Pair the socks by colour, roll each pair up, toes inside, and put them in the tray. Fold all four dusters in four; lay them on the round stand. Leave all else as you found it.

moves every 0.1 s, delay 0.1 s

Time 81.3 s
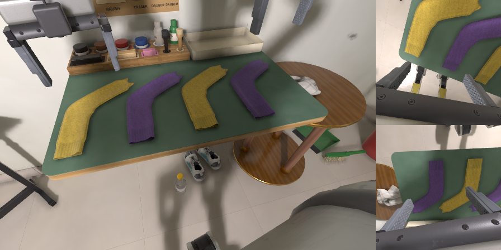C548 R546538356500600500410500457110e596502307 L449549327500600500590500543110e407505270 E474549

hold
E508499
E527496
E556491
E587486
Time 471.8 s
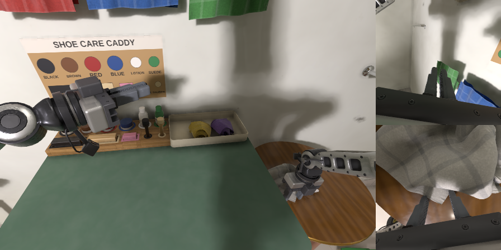C537 R598660348500600501599500512039e600557294 L477542342580500560440494580007e379541261 E490537

hold
R500503499500500500495
hold
R500502499500500500495
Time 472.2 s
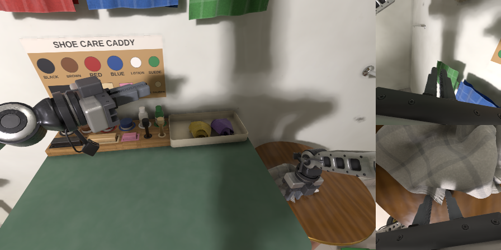C537 R598660348500600501599500512029e600557294 L477542342580500560440494580007e379541261 E490537

hold
R500503499499500500495
hold
R500502499500499500495
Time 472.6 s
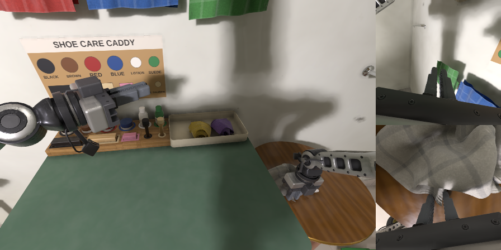C537 R598660348500600501599500512019e600557294 L477542342580500560440494580007e379541261 E490537

hold
R500503499499500500495
hold
R499503499500500500497
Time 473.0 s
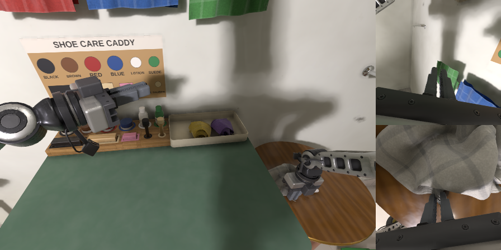C537 R598660348500600501599500512010e600557294 L477542342580500560440494580007e379541261 E490537

hold
R500503499500500501497
hold
R500503499499500500500
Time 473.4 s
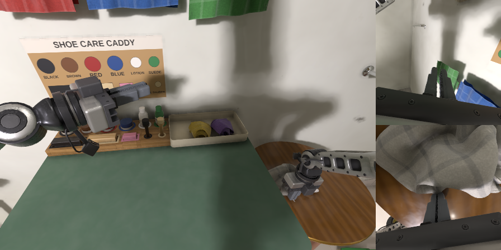C537 R598660348500600501599500512002e600557294 L477542342580500560440494580007e379541261 E490537

hold
hold
R500504499500500500505
hold
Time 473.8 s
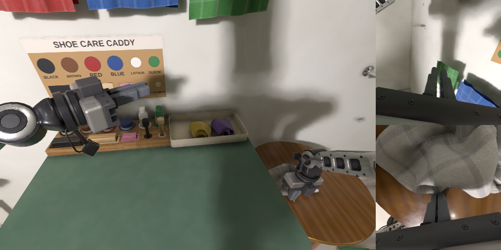C537 R598660348500600501599500512002e600557294 L477542342580500560440494580007e379541261 E490537

R500503498
hold
hold
hold
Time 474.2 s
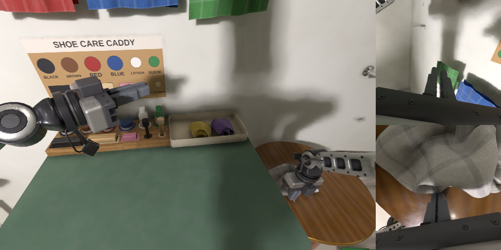C537 R598660348500600501599500512002e600557294 L477542342580500560440494580007e379541261 E490537

hold
R500504499
hold
hold
R500503498
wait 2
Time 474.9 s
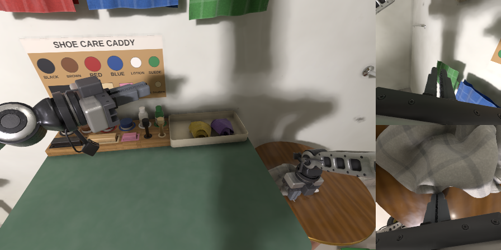C537 R598660348500600501599500512002e600557294 L477542342580500560440494580007e379541261 E490537

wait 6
R501498497499500500490
R501495493
R502490490499499500500
R503485489
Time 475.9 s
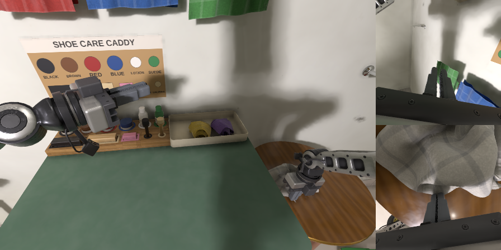C537 R598659347500600500599500512002e601555293 L477542342580500560440494580007e379541261 E490537

R503481491499500500500
R502479493
R502477494
R502477495
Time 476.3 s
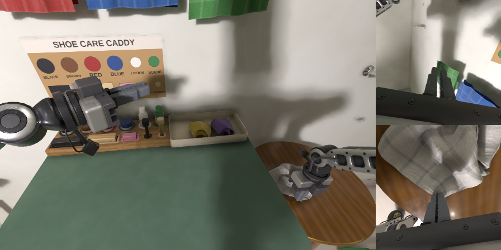C537 R599651343500600500599500512002e608549289 L477542342580500560440494580007e379541261 E490537

R503478496
R502478496
R502477496
R502477497
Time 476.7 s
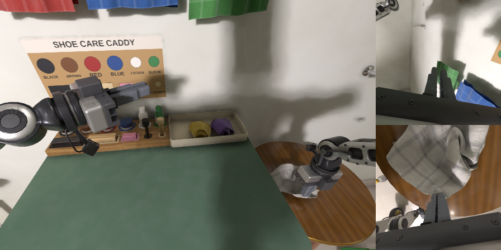C537 R600640340500600499599500512002e614542283 L477542342580500560440494580007e379541261 E490537

R503478498
R503478498
R503477498
R503477499
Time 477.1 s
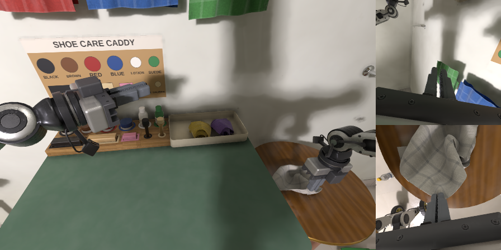C537 R602630339500600499599500512002e617539278 L477542342580500560440494580007e379541261 E490537

R502478500
R502480501
R502484500
R501489501
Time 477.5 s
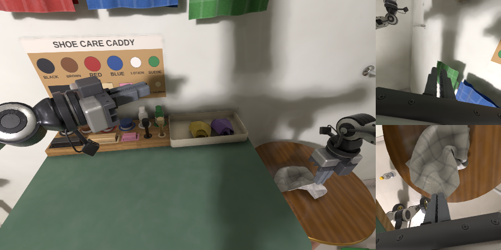C537 R603622339500600499599500512002e618537276 L477542342580500560440494580007e379541261 E490537

R501495500
hold
hold
R500500500
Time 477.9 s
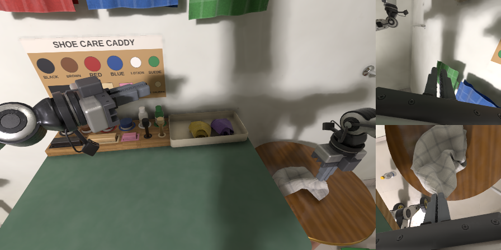C537 R603619339500600499599500512002e619536275 L477542342580500560440494580007e379541261 E490537

hold
hold
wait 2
R501492502501497499500
R502482503503493499500
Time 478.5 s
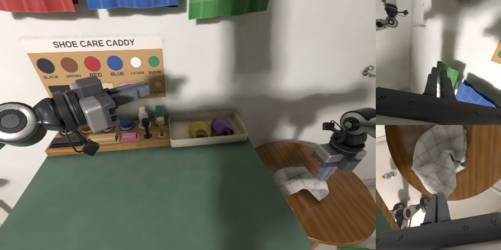C537 R603619339500600499599500512002e619536275 L477542342580500560440494580007e379541261 E490537

R504471504505490499500
R504464506506488499500
R503459507507486498500
R502457506508485498500
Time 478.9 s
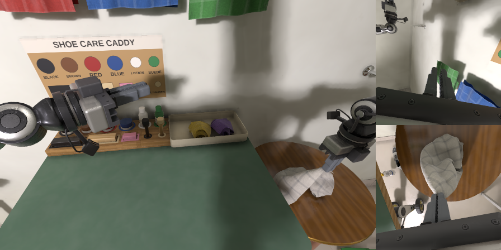C537 R604607341501600506597497526002e621534270 L477542342580500560440494580007e379541261 E490537

R502457506508484498500
R501458506508484499500
R500459506508484499500
R500460506508484498500
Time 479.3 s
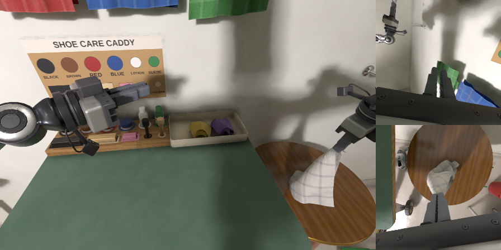C537 R605588344501598519588490547002e623532264 L477542342580500560440494580007e379541261 E490537

R499460506508484498500
R498461506508485498500
R498461505509485497500
R498461505509486496500
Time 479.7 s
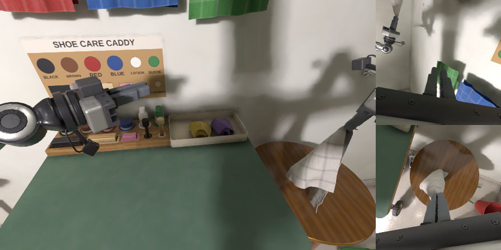C537 R605571346498595531574481564002e624531261 L477542342580500560440494580007e379541261 E490537

R496461505510488495500
R494461505512489494500
R493460504513489494500
R491459503512488494500
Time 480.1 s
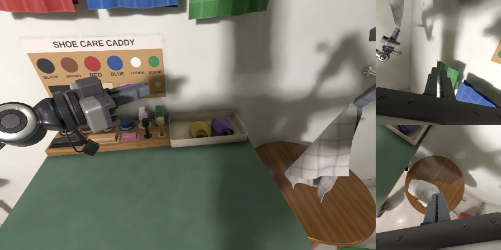C537 R603554349498589545559465573002e624531260 L477542342580500560440494580007e379541261 E490537

R489460503512488494500
R487462503512489493500
R485464502512489493500
R484467501512489494500
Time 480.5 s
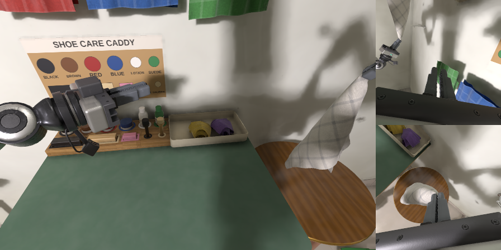C537 R598534350497579561539444573002e624529260 L477542342580500560440494580007e379541261 E490537

R483470501513489494500
R482474501513489494500
R477477501513490494500
R471478500513492494500
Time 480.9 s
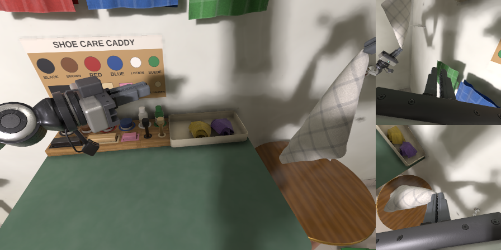C537 R591523350493568573524430567002e624529260 L477542342580500560440494580007e379541261 E490537

R465480499512494495500
R461482497512496496500e496492508
R458485497511497496500e495488510
R457487496510497496500
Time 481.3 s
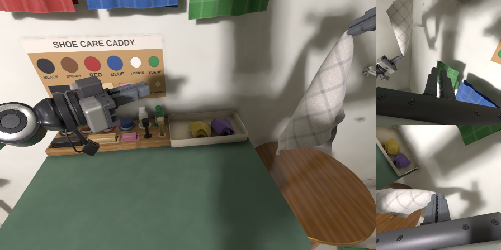C537 R577515350491554584512417555002e623527263 L477542342580500560440494580007e379541261 E490537

R457489495509498497500
R457491495508498497500
R457492495508497497500
R457494495507497497500
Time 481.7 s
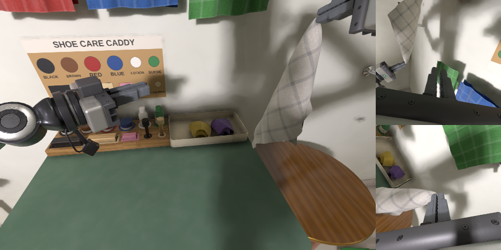C537 R558509348491543590505410543002e620521271 L477542342580500560440494580007e379541261 E490537

R456495494507498497500
R456495494507498498500e478480526
R458495494507498498500e476479524
R462497494506498498500e474482523
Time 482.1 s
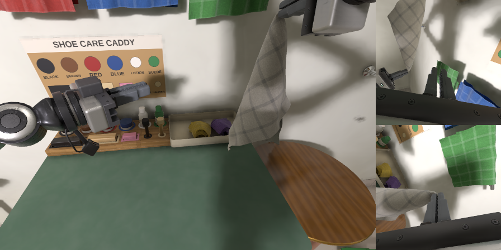C537 R539507346489533594500406534002e612513282 L477542342580500561440494579007e379541261 E490537

R469498496505499498500e477485519
R478499498504499498500
R489499498
R497500499
